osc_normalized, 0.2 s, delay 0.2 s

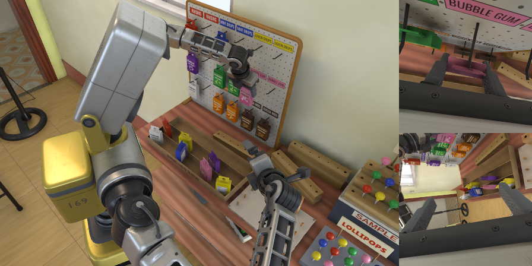R 405 -126 355, 23 85 -47, 26 -52 -81, 110. L 596 253 288, 39 17 -91, 40 -92 0, 55. Base. Camera 62 -569 1002, 26 66 -70, 92 -38 -1

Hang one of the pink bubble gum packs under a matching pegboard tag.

[0.000, 0.000, 0.000, 0.000, 0.000, 0.000, -1.00, 0.071, 0.033, -0.029, 0.000, 0.000, 0.000, 0.07, 0.000, 0.000, 0.000]
